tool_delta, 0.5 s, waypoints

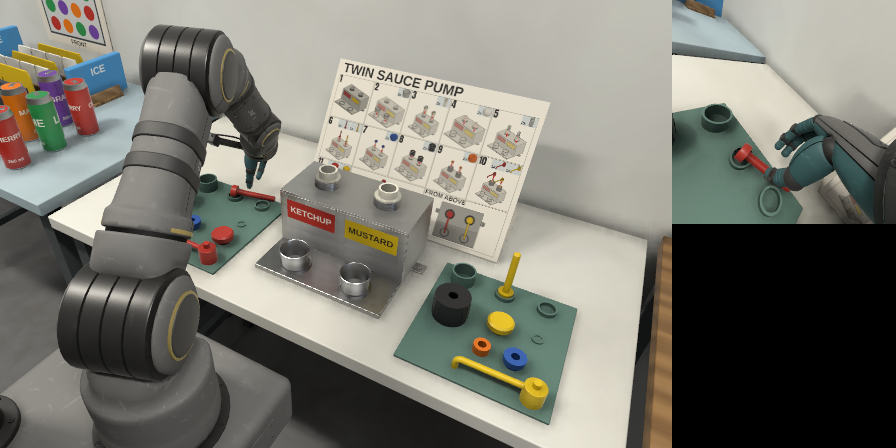R -160 563 898, -23 97 4, 19 0 98, 26, tips 13 20 104, 20 59 105, 5 59 105. Base. Camera 616, 1 60 80, 100 -2 0

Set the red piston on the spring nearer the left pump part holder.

R497500515500500500495t500505499i500499500m500498499 B500500500
